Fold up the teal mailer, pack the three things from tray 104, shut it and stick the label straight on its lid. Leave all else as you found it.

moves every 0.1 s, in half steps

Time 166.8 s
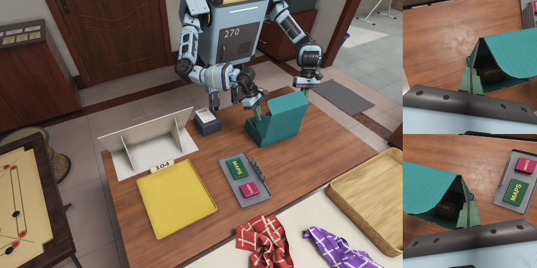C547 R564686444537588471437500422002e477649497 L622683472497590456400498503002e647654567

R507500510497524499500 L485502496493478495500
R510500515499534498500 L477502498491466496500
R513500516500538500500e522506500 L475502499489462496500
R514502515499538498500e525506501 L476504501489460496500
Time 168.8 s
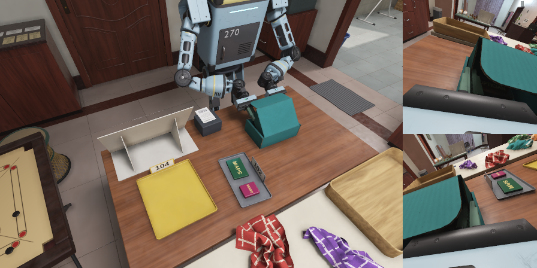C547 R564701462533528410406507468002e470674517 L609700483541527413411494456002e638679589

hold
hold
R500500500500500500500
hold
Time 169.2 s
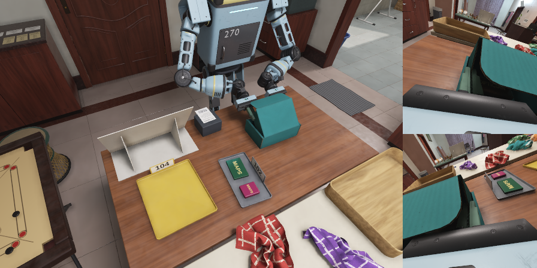C547 R564701462533528410406507468002e470674517 L609700483541527413411494456002e638679589

hold
hold
R500500500500500500500
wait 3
R500500500500500500540 L498500501499500498528
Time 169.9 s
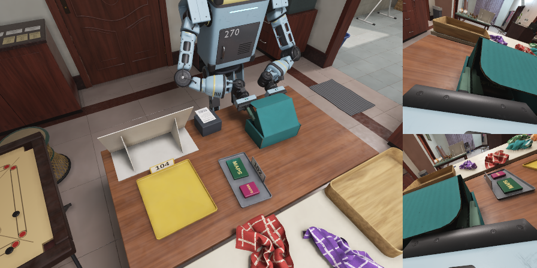C547 R564701462533528410406507468002e470674517 L609700483541528413411494456002e638679589

R500500500500500500540
R500500500500500500540
R500500500500500500532 L500500500
hold
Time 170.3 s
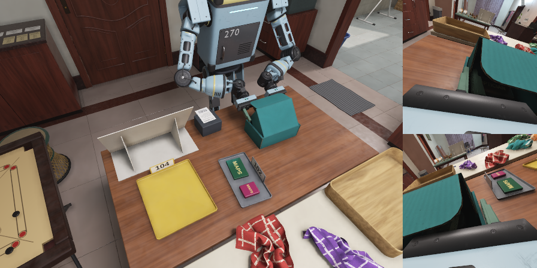C547 R564701462533528410406507468055e470674517 L609700483541527413411494456014e638679588

L500502500500500500500
hold
hold
hold
R492496520498498501500 L495494521
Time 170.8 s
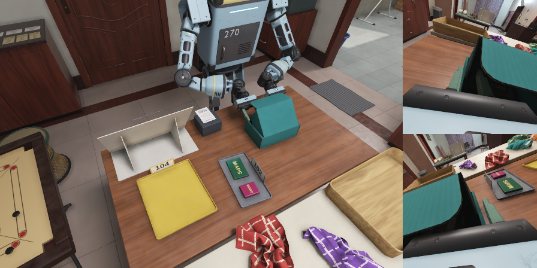C547 R564701462533528410406507468058e470674517 L609700483541527413411494456030e638679588

R478492551 L482484554
R463484556504494512500 L490476565513506498500
R453472535512486528500e443462479 L518472554530512494500e557474521
R449466505520480539500 L544470534544518489500e574450505
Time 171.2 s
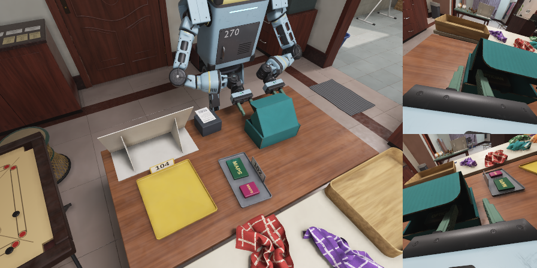C547 R557698471535534413407500463058e461672517 L608695494538535415409500459030e644678594

R451470487523476547500 L555476517550520488500e573440495
R459470480523474547500 L555480508550524488500e567436487
R466472481525472546500 L550484502550528488500e558434482
R477470485524470544500 L542488495546530488500e547436479
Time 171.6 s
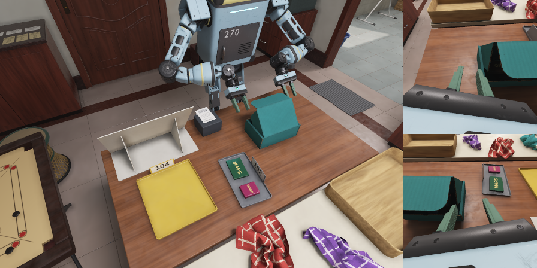C547 R548692468534560427420478445058e452656508 L619691497528562426404520481030e658665593

R489466487523468542500 L536490487544532489500
R503472492525466541500 L529500481543536492500
R516468496524464539500 L521500476541540493500
R524468499524462535500 L518504473538540492500
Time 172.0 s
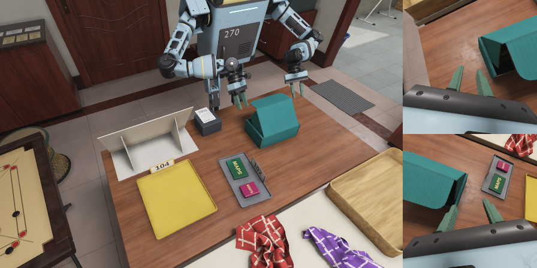C547 R548684465528580447445468423058e455643499 L625690493515580442405528514030e664653586

R530468501524460535500 L513508469537542493500
R535470503524460535500 L510510466538544495500
R539470503523460533500 L509510464536544496500
R542474504525458532500 L507510465536544496500
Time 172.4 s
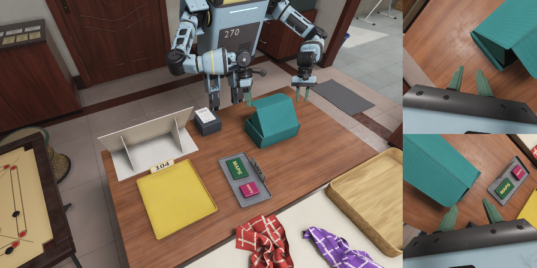C547 R555678466519593469478474406058e468635492 L628692486504593463417524550030e662645575

R548478507526458530500 L507512465535544494500
R559488511526458525500 L504512462533544495500
R570500514526458521500 L502516463532544497500
R577510520524460517500 L496520464527542500500
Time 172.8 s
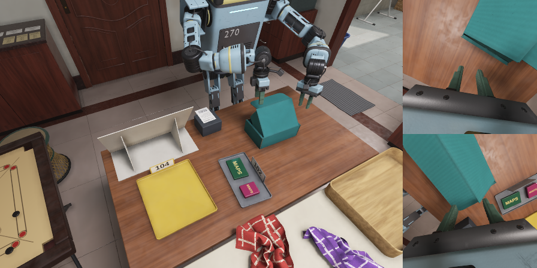C547 R567675468506600492512492401058e489629489 L629695478499599486438510578030e650639560

R579516523524462513500 L487528464519538502500
R571520521521468510500 L478534469512532505500
R552528514515476508500 L471536477504522509500
R534530510512484505500 L471532483497512508500
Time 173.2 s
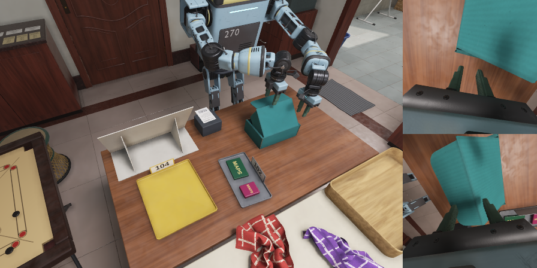C547 R582679472497600508535509407058e510629493 L624701471492600497458500591030e634637550

R521520505505492502500 L481522489496506506500
R510510502501496502500 L491510496497502504500
R502504499500498500500
hold
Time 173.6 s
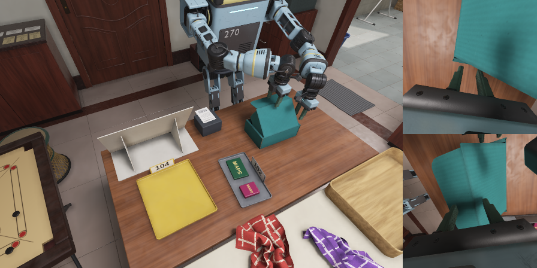C547 R584682473495599511539512409058e515629495 L621704470489599495461500592030e632639549

hold
hold
R491510504491500496500 L500500500500500500534
R485522510481500494500 L500502500
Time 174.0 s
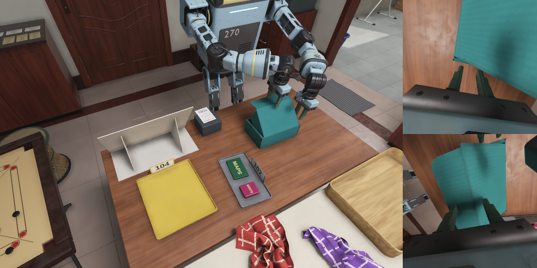C547 R584683473497600509539509409058e513630494 L621704470489599495461500592037e632639549

R484528513475500490500 L492506497
R493528513471500487500e451516491 L484510495
R496526506469500487500 L485516496
R501522497469500487500 L489520496
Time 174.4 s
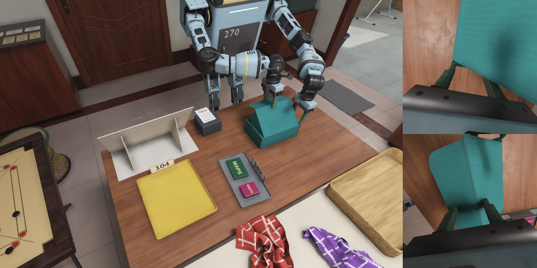C547 R582689476505599488539487409058e502634492 L619706469489599495461500592064e629639548

R504520489474500488500 L496522497
R507522483479500490500 L497520499
R509524478 L500520500
R510526475501500502500
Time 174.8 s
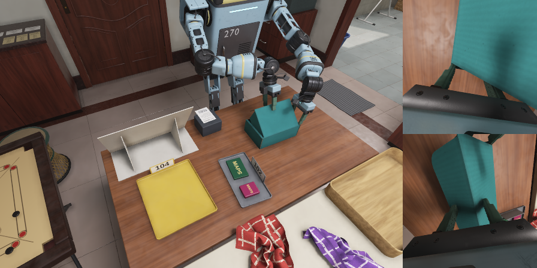C547 R583693473512596473538471412058e500637493 L618708469489599495461501592064e626639547

R511526477509500504500
R508526480
R504528489492502497500
R498530501478502491500
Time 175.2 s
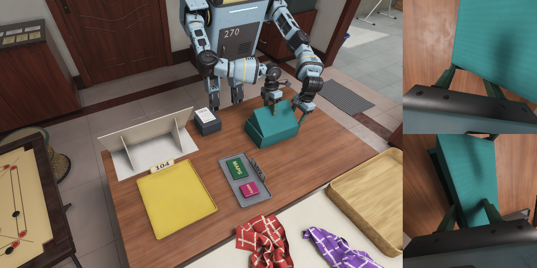C547 R584699470510596475538473412059e502639494 L618708469489599495461500592063e626639547

R496530506469500487497
R496528506471500487508
R497518504482500491490
R500508500491500496500
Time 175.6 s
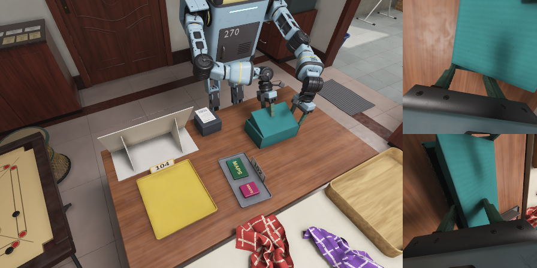C547 R583704472518588457535453419056e497644494 L618708469489599495461500592063e627640547

R500504500497500499504
R500502500500500500507
hold
hold
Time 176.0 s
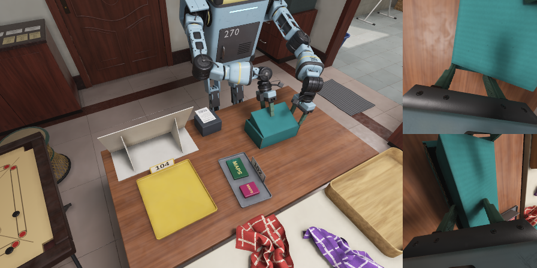C547 R583704472519588456535452420059e497644495 L618708469489599495461500592063e627640547

hold
hold
R500504496511500504511
R498508501529500513500
R496510504543500519500
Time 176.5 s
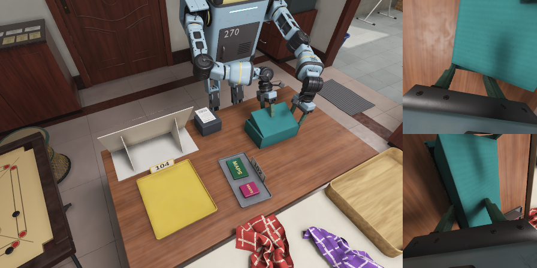C547 R583705473515592464536461415070e498643494 L618708469489599495461500592063e626640547

R498504505546500520500
R498504505548500521500
R500506504548500521500
R500508504539500516500
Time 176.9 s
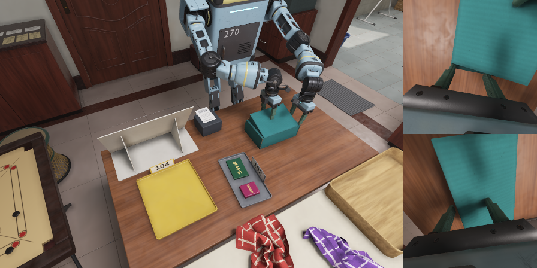C547 R582705474501600497539497408070e508641496 L618708469489599495461500592063e626640547

R501512502524500508500
R501514502513498504500
R501516502508498503500
R501516502506500504500
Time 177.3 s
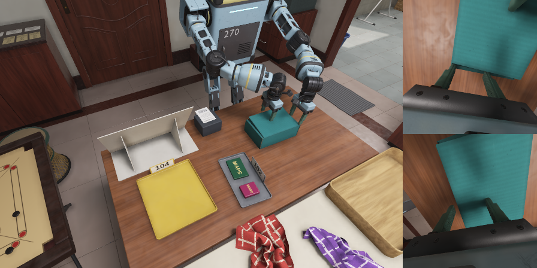C547 R582707475496600509539510409070e513641498 L618708469489599495461500592063e627640547

R503516501508500503500
R502516499
R502516499
R502516499
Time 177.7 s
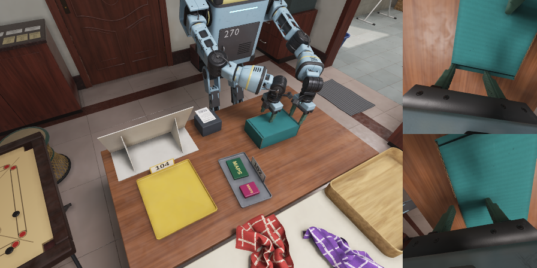C547 R582709475495599512539513409069e515642499 L618708469489599495461500592063e626640547

R502516499
R502514499503500501500
hold
hold
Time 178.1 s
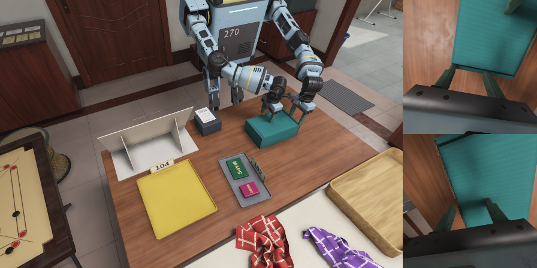C547 R582709475495599512539513409069e516642499 L618708469489599495461501592063e626639547

R501478502503500501461e493484490
R497446504500498500500
R484444508489498496500
R469470518480500492500
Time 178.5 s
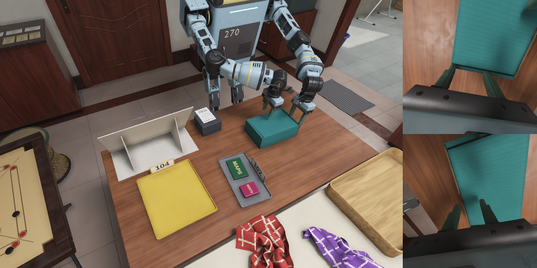C547 R581701476496600508540509409038e510638495 L618708469489599495461500592063e627640547

R460488522474500488500
R455500527469500487500
R448512530466500486500
R440518537462500483500
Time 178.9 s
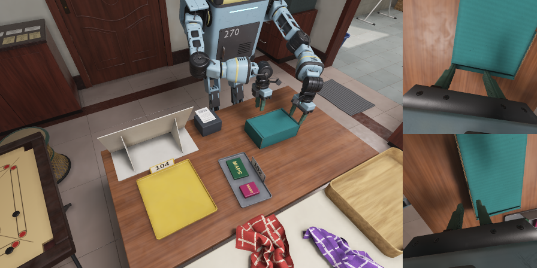C547 R571700482506599485539484409030e491640492 L618708469489599495461500592063e627640547

R433518540458500483500
R422520546457500481500
R414520547460498482500
R410520547462496483500
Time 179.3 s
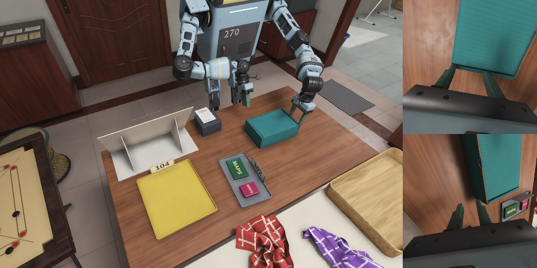C547 R554704491519588456535452420030e470645496 L618708469489599495461500592063e627640547

R408518544465496484500e407518537
R407518542468498485500
R407518542469498487500
R407518542469498487500
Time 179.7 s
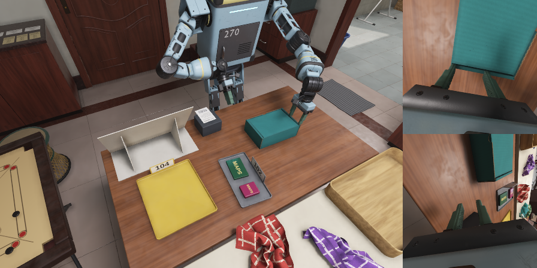C547 R534708501530572437530430435030e449649505 L618708469489599495461500592063e627640547

R407518542469498487500
R405514534471496487500e419488556
R403510521477496489500e421468553
R404504501485498492500e423448547
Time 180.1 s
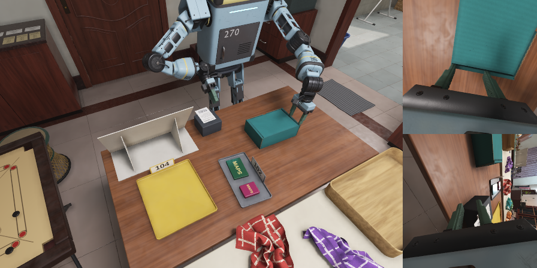C547 R513710509537554425524416451030e431647517 L618708469489599495461500592063e627640547

R408498486e428432545
R413494474498500501500e434422542
R418492470501500502500
R440494474
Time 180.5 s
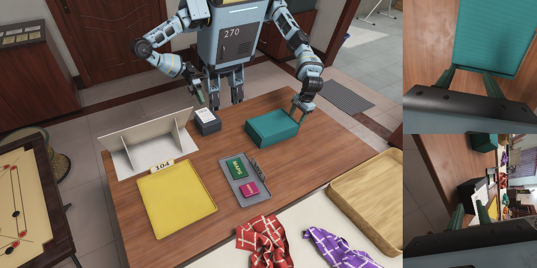C547 R493709505538552424523415453030e417631527 L618708469489599495461500592063e626639547

R470498484
hold
R500502496
hold
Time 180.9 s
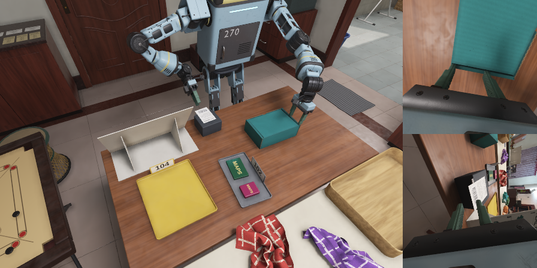C547 R489709504538552424523415453030e414628529 L618708469489599495461500592063e626639547

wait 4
R502502495
hold
hold
R501500497
hold
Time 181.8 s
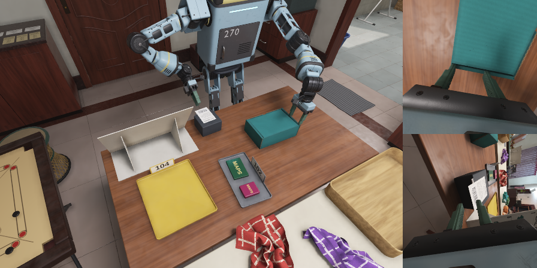C547 R490709503538552424523415453030e414628529 L618708469489599495461500592063e626639547

R504504489505498502500
R508510476509498504500
R509508469509498504500
R511506472506498504500
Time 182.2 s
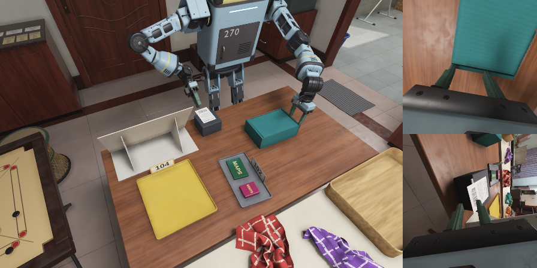C547 R491710500538557427526417450030e414627529 L618708469489599495461500592063e626639547

R512502474
R513502476
R509502482
hold
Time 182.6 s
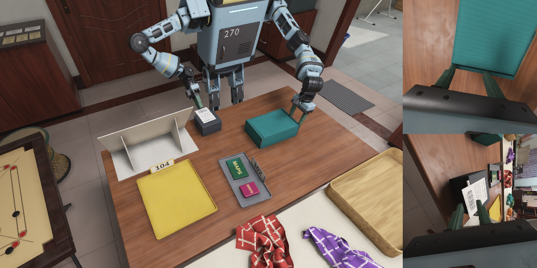C547 R493710495538558427527418449030e415627527 L618708469489599495461500592063e626639547

hold
R504502491
R510504484
hold
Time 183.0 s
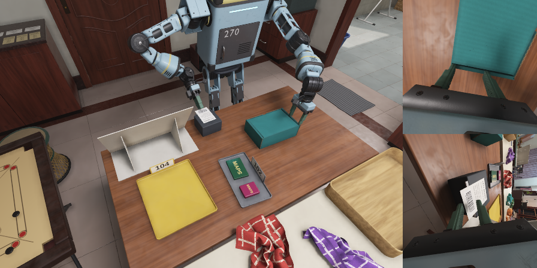C547 R494711494538558427527418449030e416628527 L618708469489599495461500592063e626639547

hold
hold
R501500497500500500470
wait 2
R501502497
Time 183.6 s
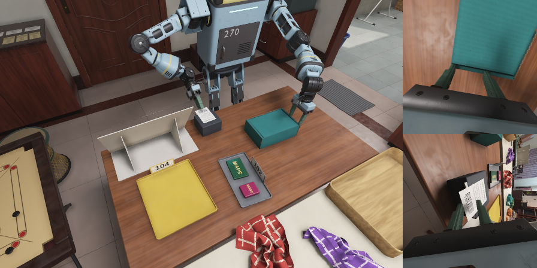C547 R494711493538557427527418449026e416628526 L618708469489599495461500592063e626639547

hold
hold
hold
hold
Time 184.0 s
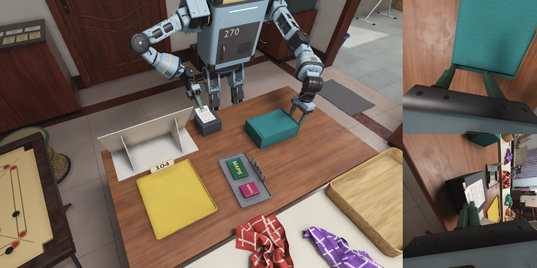C547 R494710493538556426526417450002e416628526 L618708469489599495461500592063e626639547

hold
hold
R500500500502500499500
R503480496496502497500
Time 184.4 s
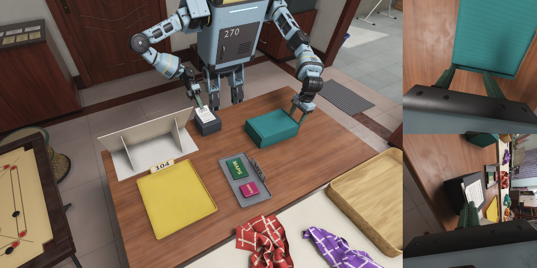C547 R494709493539555426525416452000e416628527 L618708469489599495461500592063e626639547

R504466494494502496500
R505452488488500495500
R508446480485500492500
R516440470482500491500
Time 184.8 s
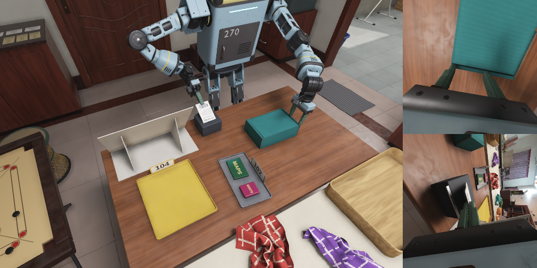C547 R496698490541545421521411460000e414625529 L618708469489599495461500592063e626639547

R530440461485500492500
R546448453491500496500
R563460446
R574470447503500501500e541518444
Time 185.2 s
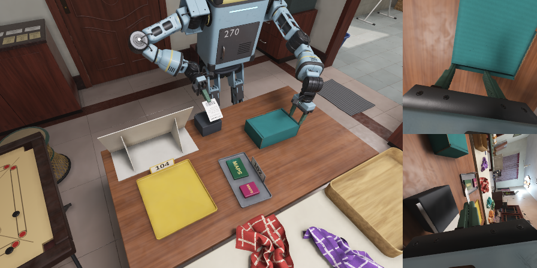C547 R507688480542539418518408465000e416626525 L618708469489599495461500592063e626639547

R587480454506500504500
R596488463506502504500
R603494473505502502500
R606498480505502502500
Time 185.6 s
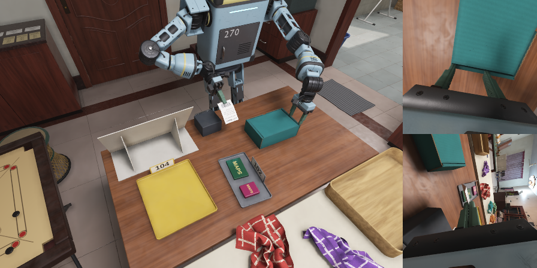C547 R527685473540543419519410461000e431632510 L618708469489599495461500592063e627640547

R608500484505504502500
R609502486504504503500e612530442
R609504486504502503500e615522452
R609502486505502502500e613520462
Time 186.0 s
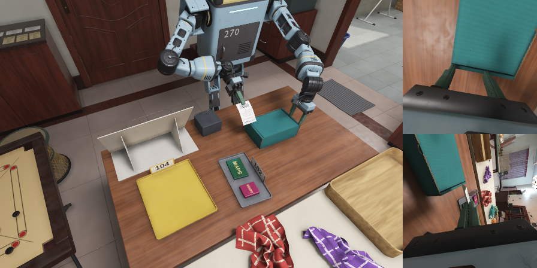C547 R551685471538546420520411458000e455639498 L618708469489599495461500592063e626639547

R609504486505504502500e611520471
R609502486e611516480
R607500487503502501500e606510488
R601502488505502502500e602508494
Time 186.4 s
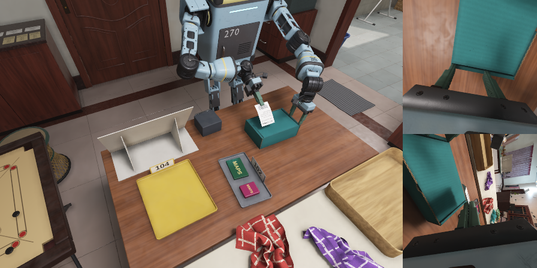C547 R574685469535549420520413456000e479642493 L618708469489599495461500592063e626639547

R580502489e578506499
R543502492e543502501
R513502496500500500500
hold
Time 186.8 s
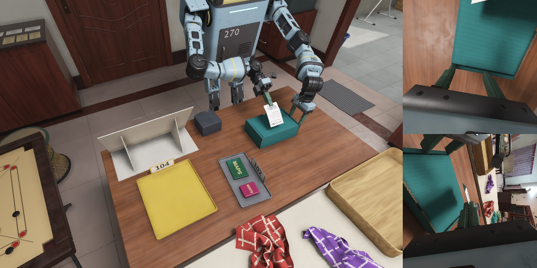C547 R582685468534549420520413455000e490643493 L618708469489599495461500592063e627640547

R501502497
hold
hold
R500524496
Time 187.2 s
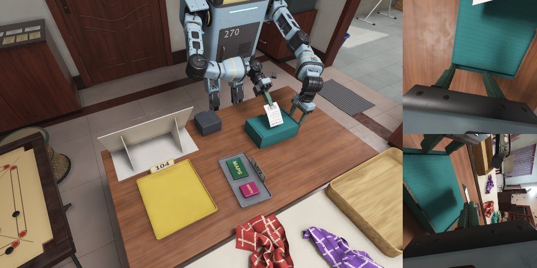C547 R582685468535549420520413455000e490643493 L618708469489599495461500592063e627640547

R502542495
R503546496
R500536500502500499500
R496532506
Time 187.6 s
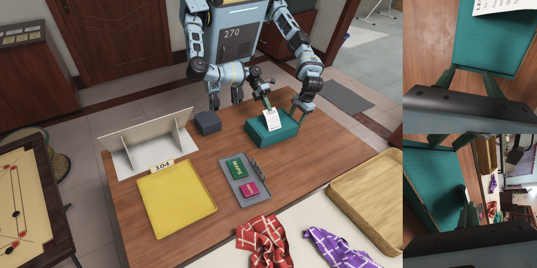C547 R582693468535550420519413454000e490647495 L618708469489599495461500592063e627640547

R494530514
R493532517
R493532517
R494534514
